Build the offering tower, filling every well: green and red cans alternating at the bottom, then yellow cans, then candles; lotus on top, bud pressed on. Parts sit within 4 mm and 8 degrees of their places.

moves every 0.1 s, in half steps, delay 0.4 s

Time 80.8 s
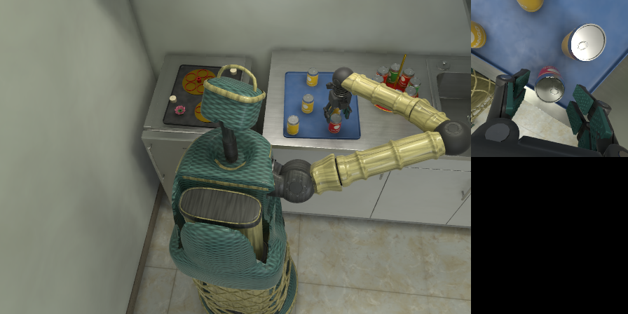C557 R580875544501600500598499521071e650792450

R498504501500500500460
R498504501500500500490
R500504500500500500490
R500504500500500500490
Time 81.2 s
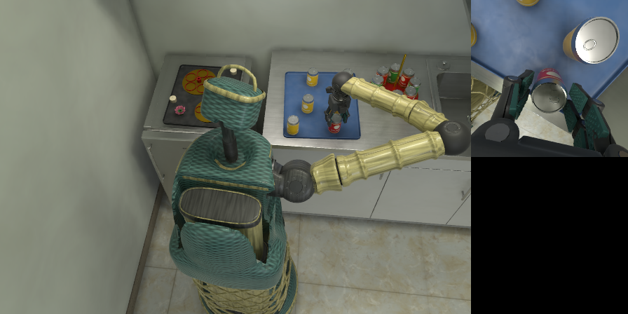C557 R580880544500600500598500521050e650794451

hold
hold
hold
R500482500
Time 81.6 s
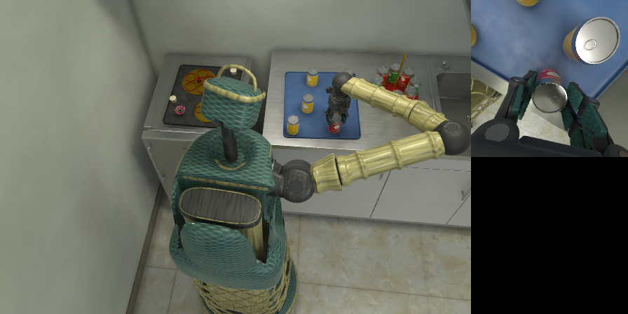C557 R580880544500600500598500521050e650794451

R501460502
R515450510500498500500
R533452523500492500500
R558464539500488500500
R581476551500484500500e502508499
